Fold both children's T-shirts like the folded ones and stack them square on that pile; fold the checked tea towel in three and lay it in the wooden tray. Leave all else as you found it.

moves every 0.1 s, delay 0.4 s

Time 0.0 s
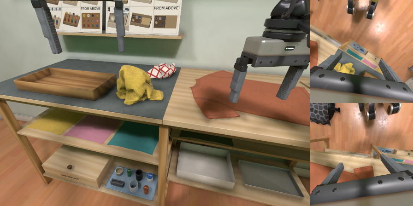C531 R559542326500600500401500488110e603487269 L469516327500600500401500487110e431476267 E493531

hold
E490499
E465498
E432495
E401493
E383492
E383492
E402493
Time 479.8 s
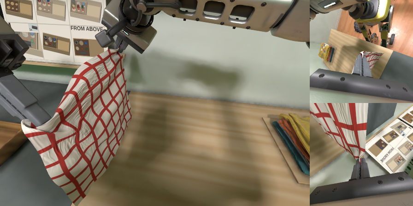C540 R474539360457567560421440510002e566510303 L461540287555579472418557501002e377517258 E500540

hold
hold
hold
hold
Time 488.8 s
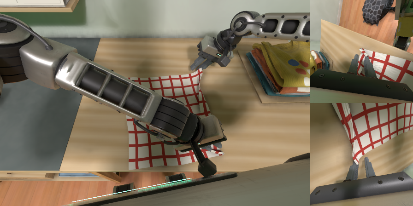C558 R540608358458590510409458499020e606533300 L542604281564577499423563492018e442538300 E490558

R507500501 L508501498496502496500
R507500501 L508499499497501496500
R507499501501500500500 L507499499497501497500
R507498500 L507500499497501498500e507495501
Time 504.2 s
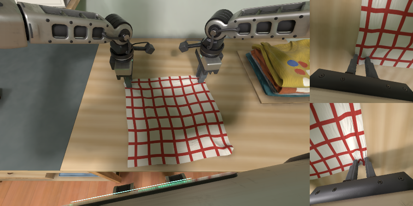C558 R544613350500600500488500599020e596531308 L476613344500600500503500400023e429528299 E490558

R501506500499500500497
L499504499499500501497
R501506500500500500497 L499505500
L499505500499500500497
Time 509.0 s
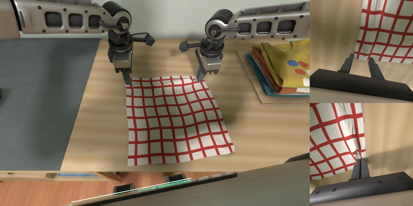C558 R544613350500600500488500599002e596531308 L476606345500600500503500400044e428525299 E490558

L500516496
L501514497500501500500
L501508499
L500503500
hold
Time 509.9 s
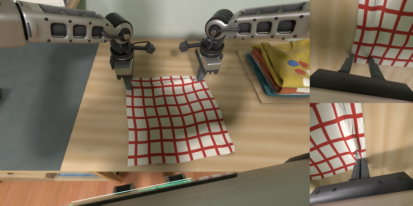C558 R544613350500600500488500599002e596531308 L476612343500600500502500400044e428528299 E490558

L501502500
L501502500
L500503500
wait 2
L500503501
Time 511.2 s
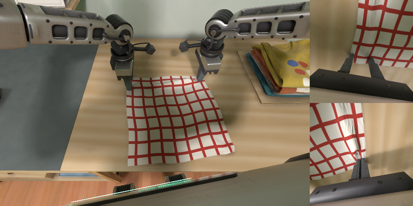C558 R544613350500600500488500599002e596531308 L477613343500600500502500400044e428528299 E490558

hold
L499503501500500500495
hold
L500504500499500500495
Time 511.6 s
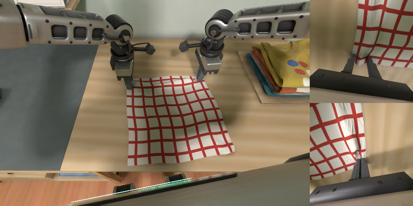C558 R544613350500600500488500599002e596531308 L477613343500600500502500400035e428528299 E490558

hold
L500503500500500501495
hold
L499503500500500500495
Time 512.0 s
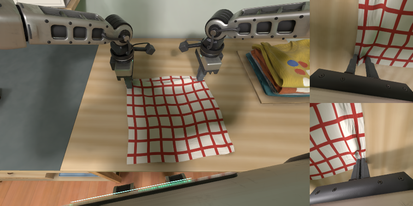C558 R544613350500600500488500599002e596531308 L477613343501600500502500400025e428528299 E490558

hold
L500503500500500500497
hold
L500504500499500500497
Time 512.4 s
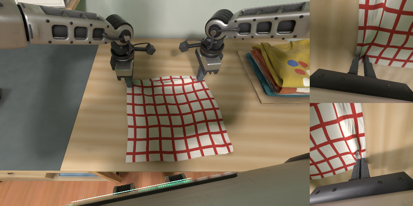C558 R544613350500600500488500599002e596531308 L477613343500600500502500400015e429528299 E490558

hold
L500503500
hold
L500503500500500500497
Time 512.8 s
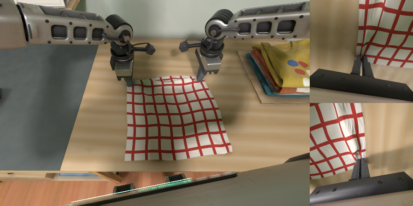C558 R544613350500600500488500599002e596531308 L477613343500600501502501400007e428528299 E490558

hold
hold
L500504500500500500504
hold
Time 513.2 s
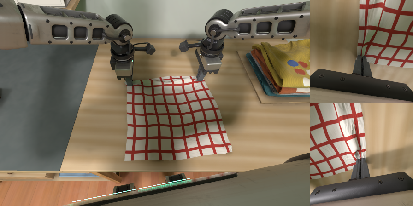C558 R544613350500600500488500599002e596531308 L477613343500600500502500400002e428528299 E490558

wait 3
R502501499 L500500499
R502496498501501500500 L500495498500499500500
R502490496 L500489497501498501500
R501485494502501500500 L500485495
R501485492502500500500 L500486492502499500500
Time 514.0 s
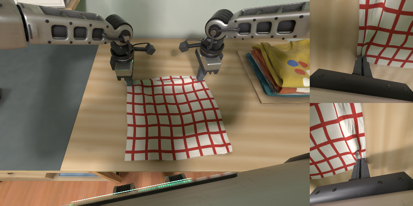C558 R544613350500600500488500599002e596531308 L477613343500600501502501400002e428528299 E490558

R502487491502500500500 L501487490502499500500
R502488488502501500500 L501488488502499500500
R503490486502501500500 L502490486502500500500
R503492485502500500500 L501492485502500500500
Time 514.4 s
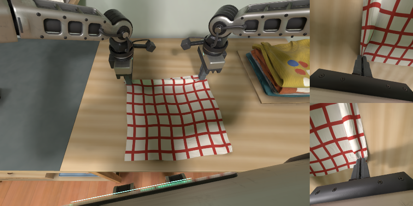C558 R545608347500600503489497599002e599529306 L477608341499600502504502400002e427525298 E490558

R503494485502500501500 L502494485502499500500
R503496484 L502496484502499500500
R503498484502501500500 L502498483502499500500
R504500484 L501500483502499500500
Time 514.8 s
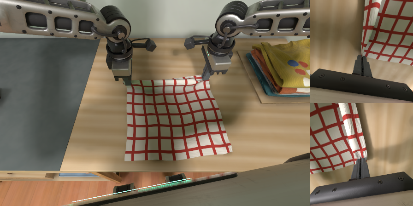C558 R546604342500600506490494599002e604526302 L477603336500600505505505400002e423520297 E490558

R504502483502500500500 L501502484502500501500
R504504483502500500500 L502503484502500501500
R503505484502501500500 L502504484502499500500
R503507485502501500500 L501507485502499500500
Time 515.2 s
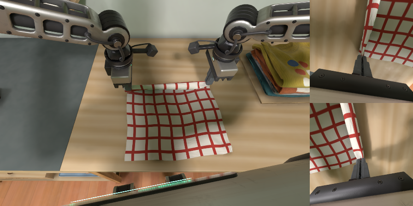C558 R547602335499600509491491599002e608526298 L478601329500600509506509401002e420516295 E490558

R503510486502500500500 L501510486502499500500
R503513489502500500500 L502513489502499500500e504502502
R502514492503501500500 L501514492503499500500
R501513495 L500513495
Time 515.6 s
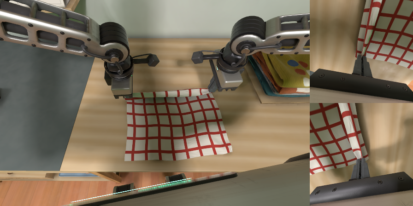C558 R549603328499599512491488599002e612527294 L479603322499599512507512401002e419515295 E490558

R501510497502500500500 L500511497502500500500
R501506499
L500502499
hold
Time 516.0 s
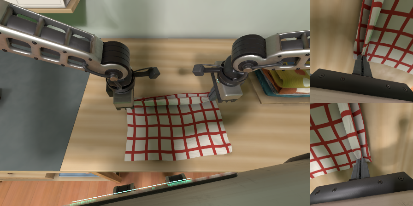C558 R550609324499599516492484598002e614529292 L479609318499599515508515402002e420516295 E490558

hold
R500498500500501500520 L499498500500500501519
R500495500 L499495499
R500492498 L500493498
R499491496 L500492496
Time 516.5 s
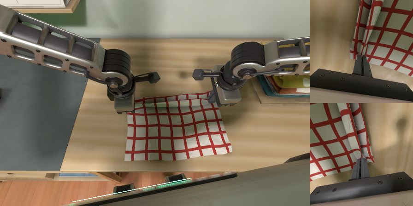C558 R550611323499599517492483598002e614530291 L480611317499599517508517402002e421518296 E490558

R499492493 L500492493
R500493491 L500493491
R502493490499500500500 L500493491
R503493491 L500493492499500500500
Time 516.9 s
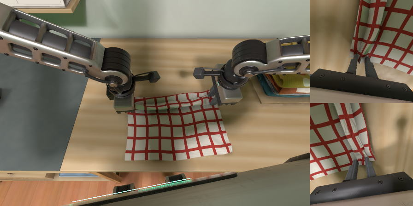C558 R550609323499599517493483598022e614530291 L479609316498599517508517402021e420516296 E490558

R502492491498500500500 L500492492498500500500
R502492491496500500500 L500492491497500500500
R503492492496500500500 L500492491496500500500
R503492492497500500500 L500492492496500500500
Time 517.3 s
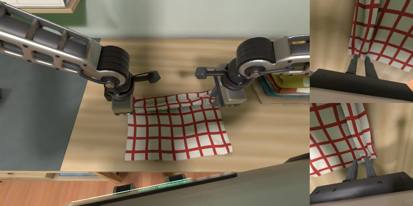C558 R550606319499599517493483598022e616529289 L479606313498599517508517402021e419514295 E490558

R502491492497500500500e502494498 L499491492496500500500
R502491493496500499500 L499491493497500500500
R502493494497500499500 L499493494497500500500
R501495495498500500500 L500495496
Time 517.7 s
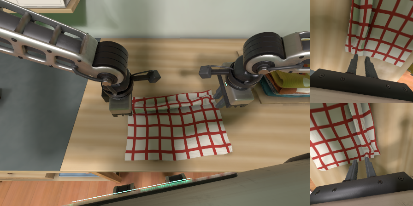C558 R551602316499599512493488599022e618528286 L479602309498599513508513401021e418512294 E490558

R501497498 L500497498499500500500
hold
R500500500
hold
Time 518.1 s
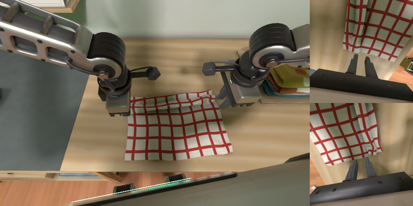C558 R552598312500600508493492599022e618525285 L479598306499600508508508401021e417510293 E490558

hold
hold
hold
R500501501 L499500499
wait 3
R495500506499499502495 L506500506499500497495
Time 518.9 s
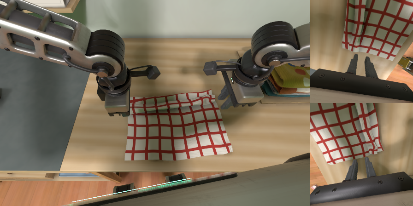C558 R552598312499600507493493599022e619525284 L479598306499600507508507401021e416510293 E490558

R490501513498499505500 L512501512499500494500
R486504518497499508495 L516504516498500492495
R484507520496499510500 L518507517498500490500e501514503
R484509518496498510496 L518510516498499488497e499515502
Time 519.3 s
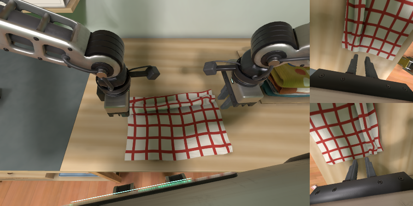C558 R552598312499600507493493599022e619525285 L479598306499600507508507401019e416510293 E490558

R485511514496498510500 L516512513498499489500
R488515509497499507497 L512515508498500492497
R492517507498500504500 L509517505499500495500
R495517504 L505518502
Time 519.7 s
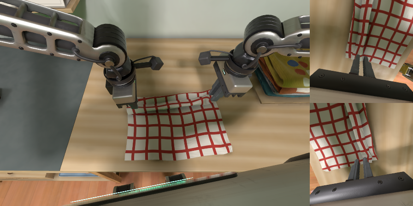C558 R546600320487599502491497600006e616526288 L486600313512599504509503400007e416515294 E490558

R497515501500500501500 L503515501
R499509500 L502509500
hold
hold
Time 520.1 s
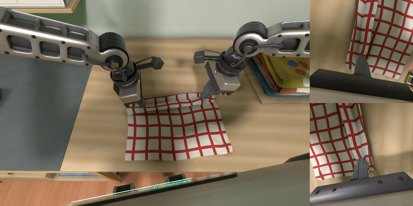C558 R541607324478598497490501600000e613528292 L491607316522597502510499400000e416522294 E490558

R500500500
hold
hold
R500500498 L500500498
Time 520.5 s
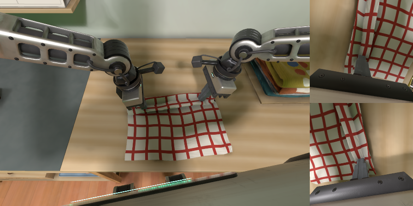C558 R541610324478597497490501599000e612530293 L492610316522597502510500400000e418525295 E490558

R500501496 L500501496
R501501494 L500501494
R501501492 L500501492
R501501491 L500501490500500499500
R500501491 L500502491
R500501491 L501501491
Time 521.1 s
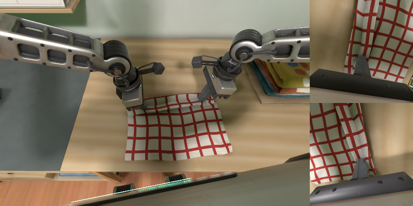C558 R541610323478597497490500599000e613530293 L491610315522597502510500400000e418525295 E490558

R501500491501500500500 L501500491
R501500491 L501500491
R501500490 L501500491
R501501490 L501500490
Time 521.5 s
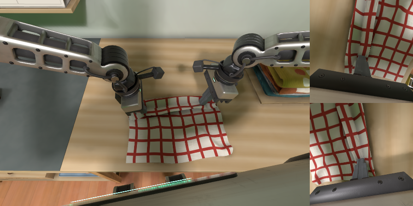C558 R541611320478597497490500599000e614530291 L491611312523597502510500401000e416524295 E490558

R501500490 L501500490
R500500491 L501500491
R501500491 L501500492
R501500491 L501500491
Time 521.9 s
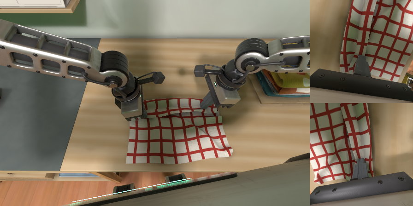C558 R542611316478597498490499599000e615531289 L492611308523597502510500400000e416524295 E490558

R502500492 L501500491
R501500493 L500500492
R501500493 L500500493
R502498494 L499498494
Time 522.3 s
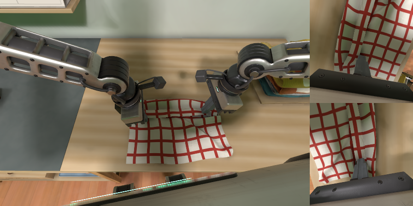C558 R542611311478597498490499599000e617531287 L492611304523597502510500400000e416524294 E490558

R502497494 L499496494e502494500
R502494495e502496497 L499494494e500492500
R501493495 L499493494
R501491495 L499491495
